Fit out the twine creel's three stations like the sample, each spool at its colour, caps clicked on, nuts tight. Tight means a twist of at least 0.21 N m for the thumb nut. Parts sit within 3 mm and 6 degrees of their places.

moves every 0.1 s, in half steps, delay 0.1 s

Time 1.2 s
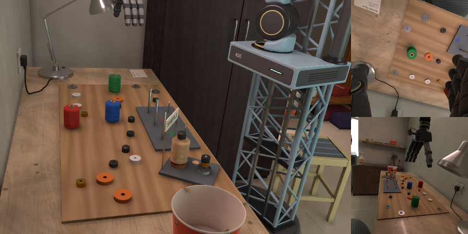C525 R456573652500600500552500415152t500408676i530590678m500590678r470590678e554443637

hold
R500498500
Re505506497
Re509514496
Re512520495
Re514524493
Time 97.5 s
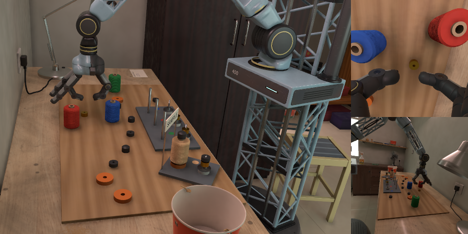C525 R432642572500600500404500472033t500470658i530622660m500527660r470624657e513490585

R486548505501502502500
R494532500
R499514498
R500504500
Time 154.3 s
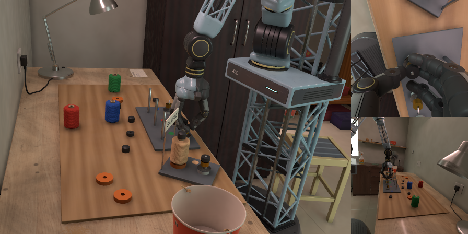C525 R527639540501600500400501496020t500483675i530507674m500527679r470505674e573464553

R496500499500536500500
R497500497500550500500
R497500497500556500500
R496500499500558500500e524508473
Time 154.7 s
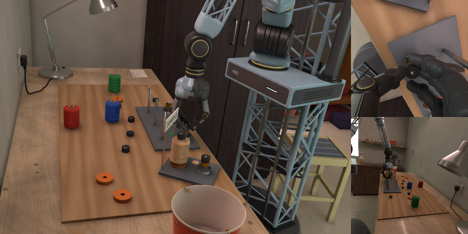C525 R527639539501600500402501520021t500483675i530507674m500527679r470505674e574464551

R496500499500560500500
R495500497500560500500
R493498494499558502500t500516493m500482494
R493498496499558502500
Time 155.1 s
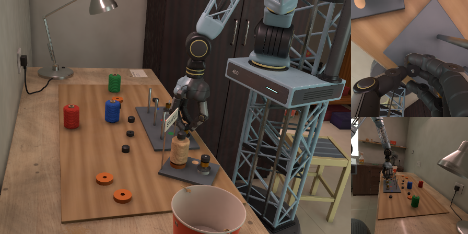C525 R528639539501600500421501561018t500484675i530506674m500526679r470505674e580466546

R493498496500558500500
R491498495500556500500m500482494
R492498498499544502500
R492498500499530502500i500504502
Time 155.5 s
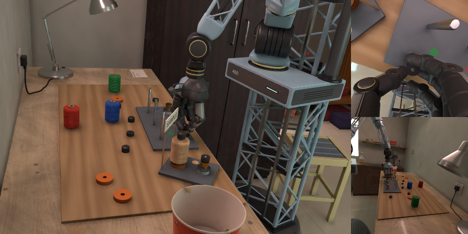C525 R528639539500600500445500583018t500485675i530503673m500525678r470505674e583468542

R493498502500524500500
R493498502500522500500
R495500503500522500500
R495500503499522502500
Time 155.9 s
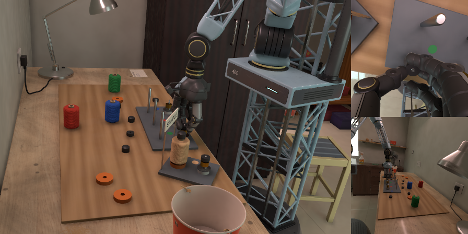C525 R527639538500600500460500592017t500485675i530502672m500525678r470505674e585469540

R495498503499522502500
R497498505500520500500i500507503m500481493
R497500505500520500500
R499500502500500500500
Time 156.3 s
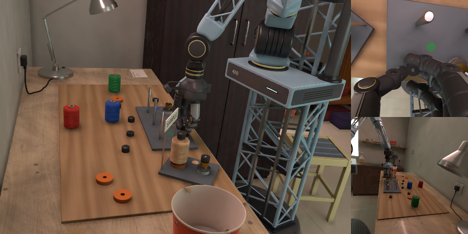C525 R527639538500600500472500596016t500486674i530501672m500525678r470505674e586470538

hold
Rt500515494i500507503m500479493r500499500
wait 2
R499498502t500512495i500505503m500480494
Rt500506498i500502501m500491498
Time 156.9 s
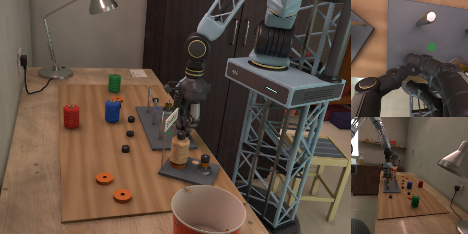C525 R527639538500600500468500595017t500487675i530502672m500526679r470504674e586469538

Rt500499500i500500499m500499500
Ri500501500m500500499r500501500
Ri500502500m500500499r500502500
Rt500499499m500500499
Rt500498499i500504501m500501500r500503500
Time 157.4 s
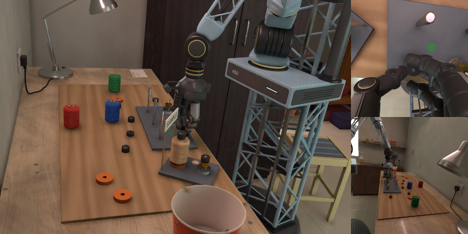C525 R527638538500600500469500595021t500484675i530501671m500529678r470506674e586469539

Rt500493500i500512503m500505500r500508501
Rt500487501i500520505m500508500r500515503
Rt500490501i500525506r500515503
Ri500527506m500502500r500512503
Ri500513503m500498500
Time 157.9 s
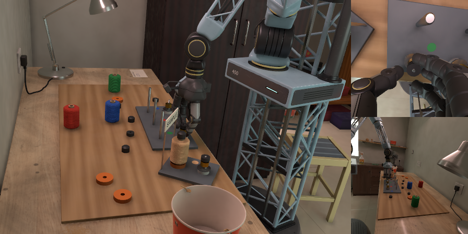C525 R527638538500600500469500595039t500474675i530521677m500536679r470520677e586469539

R500494500500498500500i500501501m500496500r500504501
R500488500500496500500m500496499
R495480503500486500500i500495499m500497499
R485478508500472500500m500497499
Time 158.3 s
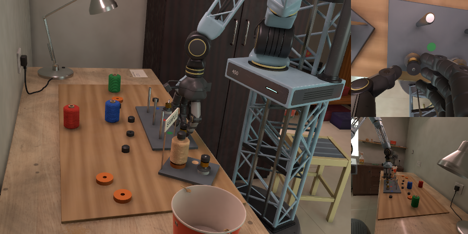C525 R527637538500600500467500594036t500473676i530527678m500532678r470525678e587468540

R485482508500450500500i500499500m500497500
R493492504500430500500m500497500
R498498501500420500500m500497500
R500500500500418500500m500497500
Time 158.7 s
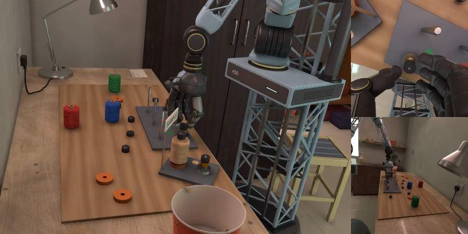C525 R525634539500600500438500579033t500473676i530526678m500529678r470525678e584465545

R500508500500430500500
R502522499500448500500i500499500m500500501
R502524499500470500500t500503500i500496500m500498500r500496500
R502518501t500507500i500492500m500494500r500493500
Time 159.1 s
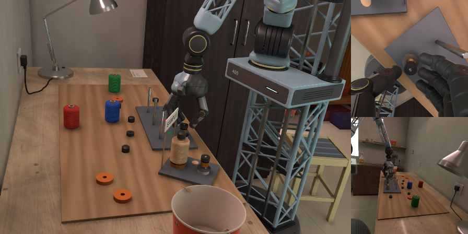C525 R525637539500600500407500536031t500473676i530526678m500527678r470525678e576465550

Rt500510500i500490500m500490500r500490500
Rt500501500i500500499m500499500r500500499
Rt500505497i500499498m500496498r500500498
Rt500512493i500497497m500492496r500497497
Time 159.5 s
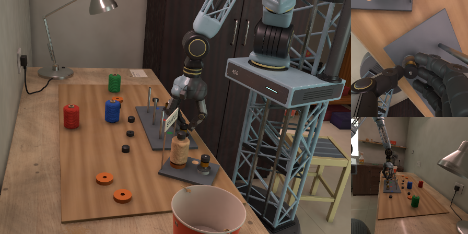C525 R525638539500600500406500534025t500478676i530519678m500525679r470519677e576465549

R500502500t500517492i500493497m500489496r500493497
R500500500500516500500t500514494e509504488
R499500498500538500500t500515494i500495499m500486496r500495499
R499500498500552500500
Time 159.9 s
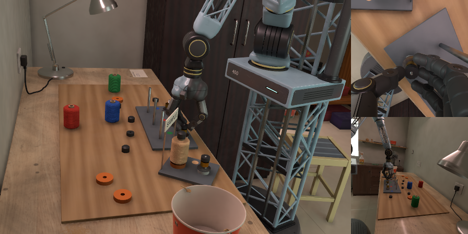C525 R526638539500600500407500538022t500481674i530514675m500526678r470514675e576465548

R497500497500556500500t500514495i500497500m500485496r500498500
R495498497498558499500t500514495m500484496r500498500
R493498496498558499500t500514495i500498500
R494500498500556500500m500483495r500498500
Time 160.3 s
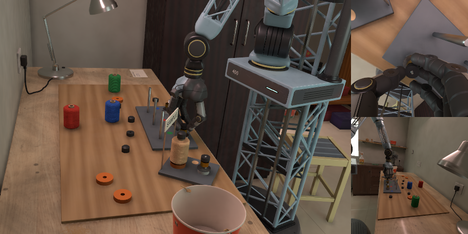C525 R526638539500600500432500573021t500482674i530510675m500526678r470511674e580467543

R496500499500556500500t500515494i500498500
R496500499500558500500m500483495
R496500501500558500500m500482495r500499500e524514471
R496500501500548500500
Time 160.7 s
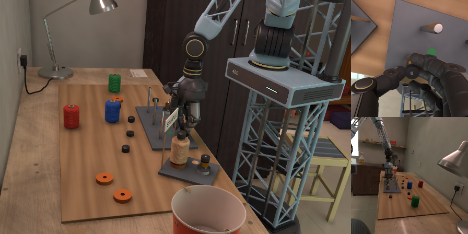C525 R525638538500600500460500592021t500482674i530509675m500526679r470509674e583469540

R494500500500532500500
R492500500500522500500
R492500500499520502500
R491500502499522502500
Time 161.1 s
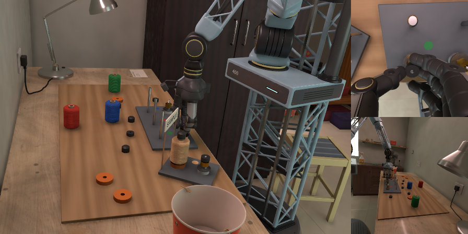C525 R526639538501600500486500599020t500483674i530508674m500525679r470509674e587471536

R491500502500520500500m500482494
R491500502500520500500
R489500501499520502500
R489500503499522502500
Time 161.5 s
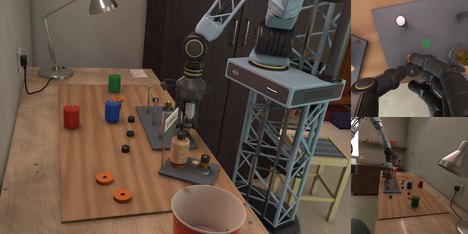C525 R526639538501600500499500600019t500483674i530508674m500525679r470509674e588472534

R489500503500522500500t500514495
R498500499500498500500
hold
Rt500515494i500499500m500480494r500498500
